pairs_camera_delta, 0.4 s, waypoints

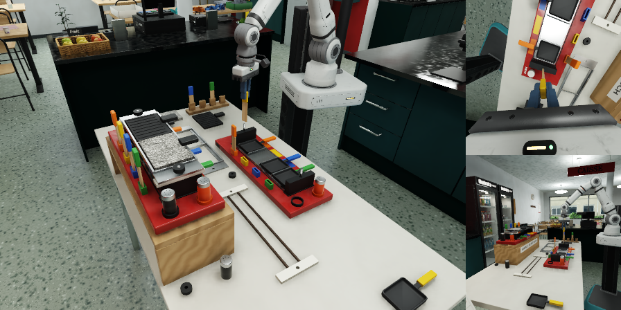R 48 -234 1196, 0 83 56, -60 45 -67, 11. Base. Camera 719, 0 -83 -56

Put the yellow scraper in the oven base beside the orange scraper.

position x=-2 y=+107 z=-80 rotation rx=-0.3 ry=+15.1 rz=+10.1 grip=-11 | base forward=+0 left=+0 turn_left=+0.0
